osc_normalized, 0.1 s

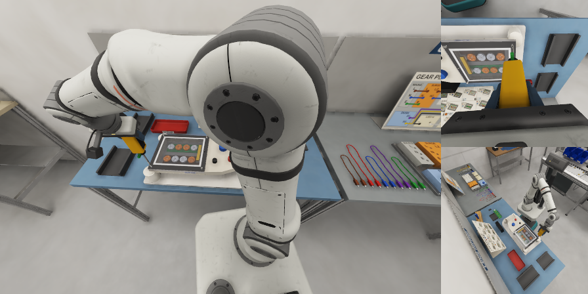R 388 389 262, 42 -3 -91, 11 99 2, 42. Base. Head -8 51. Camera -2 138 641, 62 -9 -78, -14 -99 0

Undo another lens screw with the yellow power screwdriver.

[0.000, 0.000, 0.052, 0.000, 0.000, 0.000, 0.42, 0.000, 0.000, 0.000, 0.000, 0.000]
